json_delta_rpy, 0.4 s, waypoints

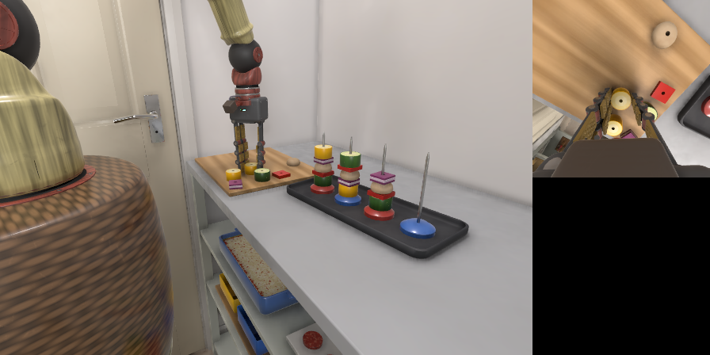R 532 63 37, 1 0 -100, 27 -96 0, 37. Camera -20 -510 279, 69 65 -33, 68 -74 -3

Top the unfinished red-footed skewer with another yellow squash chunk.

{"arm": {"position": {"x": -1.5, "y": -25.3, "z": 69.4}, "rotation": {"roll": 0.0, "pitch": -0.2, "yaw": -2.0}, "grip": 0.24}}
